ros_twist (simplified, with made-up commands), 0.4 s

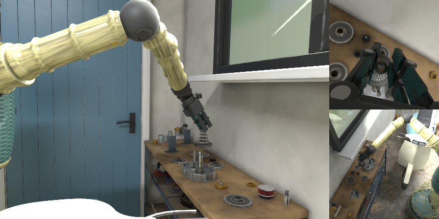R 939 -373 212, 60 -13 -79, -20 -98 0, 24. Base. Camera -21 -1199 401, 65 76 -9, 76 -65 2

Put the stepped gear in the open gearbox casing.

twist: {linear: {x: -0.045, y: -0.005, z: 0.000}, angular: {x: 0.00, y: 0.00, z: 0.00}}
gripper: {position: 0.014}
cmd_vel: {linear: {x: 0.000, y: 0.000}, angular: {z: 0.000}}
